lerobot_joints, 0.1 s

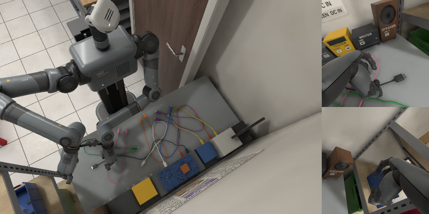R joints 21 121 -15 132 -118 79 -90, 446 -397 317, 11 -30 -95, 69 -66 29, 16, tips 17 24 108, 26 69 109, 6 44 75, -13 40 67. L joints 40 -4 -76 81 3 -72 101, 431 -271 54, -7 -37 -93, -100 -1 8, 16, tips 17 -24 108, 26 -69 109, 6 -44 75, -13 -40 67. Torso joints 751. Base. Camera 674 -149 1342, -26 25 -93, 53 84 7
{"right_j1.pos": 21.2, "right_j2.pos": 120.7, "right_j3.pos": -15.3, "right_j4.pos": 132.1, "right_j5.pos": -118.0, "right_j6.pos": 79.4, "right_j7.pos": -89.8, "right_grip.pos": 17, "right_thumb_x.pos": 17.4, "right_thumb_y.pos": 23.9, "right_thumb_z.pos": 107.6, "right_index_x.pos": 26.0, "right_index_y.pos": 69.1, "right_index_z.pos": 109.4, "right_middle_x.pos": 5.6, "right_middle_y.pos": 43.6, "right_middle_z.pos": 74.7, "right_ring_x.pos": -13.1, "right_ring_y.pos": 39.9, "right_ring_z.pos": 66.8, "left_j1.pos": 39.7, "left_j2.pos": -4.5, "left_j3.pos": -76.1, "left_j4.pos": 80.6, "left_j5.pos": 2.9, "left_j6.pos": -72.0, "left_j7.pos": 100.5, "left_grip.pos": 17, "left_thumb_x.pos": 17.4, "left_thumb_y.pos": -23.9, "left_thumb_z.pos": 107.7, "left_index_x.pos": 25.9, "left_index_y.pos": -68.6, "left_index_z.pos": 108.8, "left_middle_x.pos": 5.6, "left_middle_y.pos": -44.2, "left_middle_z.pos": 75.1, "left_ring_x.pos": -13.1, "left_ring_y.pos": -40.3, "left_ring_z.pos": 66.6, "t1.pos": 750.5, "forward.pos": 0.0, "left.pos": 0.0, "turn_left.pos": 0.0}

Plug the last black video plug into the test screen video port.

{"right_j1.pos": 21.4, "right_j2.pos": 121.0, "right_j3.pos": -15.5, "right_j4.pos": 132.1, "right_j5.pos": -117.7, "right_j6.pos": 79.2, "right_j7.pos": -89.8, "right_grip.pos": 17, "right_thumb_x.pos": 17.4, "right_thumb_y.pos": 23.9, "right_thumb_z.pos": 107.6, "right_index_x.pos": 26.4, "right_index_y.pos": 69.1, "right_index_z.pos": 109.4, "right_middle_x.pos": 5.6, "right_middle_y.pos": 43.6, "right_middle_z.pos": 74.7, "right_ring_x.pos": -13.3, "right_ring_y.pos": 39.9, "right_ring_z.pos": 66.2, "left_j1.pos": 45.1, "left_j2.pos": -6.8, "left_j3.pos": -79.2, "left_j4.pos": 76.3, "left_j5.pos": 7.3, "left_j6.pos": -69.6, "left_j7.pos": 103.0, "left_grip.pos": 17, "left_thumb_x.pos": 17.0, "left_thumb_y.pos": -23.7, "left_thumb_z.pos": 107.2, "left_index_x.pos": 26.1, "left_index_y.pos": -68.5, "left_index_z.pos": 108.9, "left_middle_x.pos": 5.6, "left_middle_y.pos": -44.2, "left_middle_z.pos": 75.2, "left_ring_x.pos": -13.3, "left_ring_y.pos": -39.8, "left_ring_z.pos": 67.0, "t1.pos": 750.0, "forward.pos": 0.0, "left.pos": 0.0, "turn_left.pos": 0.0}
